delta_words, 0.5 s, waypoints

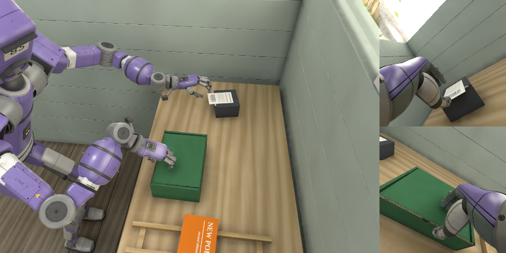R -120 883 635, 9 99 11, 99 -7 -15, 55, tips 15 12 124, 21 82 125, 4 81 125, -12 83 122. L 59 872 1011, 71 71 5, -70 71 -5, 34, tips 15 -22 124, 21 -71 125, 4 -71 125, -12 -71 121. Base. Camera 984, -1 74 68, 100 1 0

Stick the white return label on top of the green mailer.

R right 16 up 33 near 16 ccw 10 open 1t500500500i500500500m500501501r500499500 L right 0 tipaway 0 open 1t501500500i500500500m500500500r500501500 B500500500
